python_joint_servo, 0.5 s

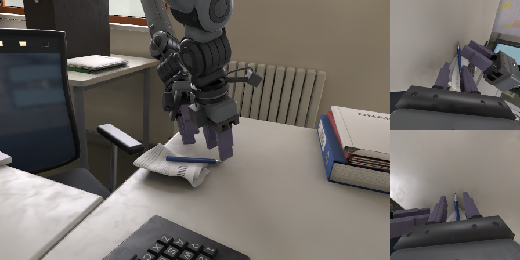R joints 68 7 -107 56 -43 -6 -81, 568 5 39, 19 27 -95, 65 -76 -9, 39. L joints 49 37 -103 82 5 5 -34, 497 47 43, 40 -75 -53, 25 -47 85, 28. Torso joints 470. Base. Camera 599 -557 291, -14 92 -36, 98 18 7
right.servo_j([1.189, 0.129, -1.872, 0.986, -0.742, -0.097, -1.419])
right.gripper.move(0.039)
left.servo_j([0.860, 0.649, -1.796, 1.423, 0.081, 0.086, -0.599])
left.gripper.move(0.028)
torso.move(0.470)
base.move(0.000, 0.000, 0.000)

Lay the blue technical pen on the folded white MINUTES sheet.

right.servo_j([1.160, 0.131, -1.884, 0.995, -0.668, -0.169, -1.417])
right.gripper.move(0.031)
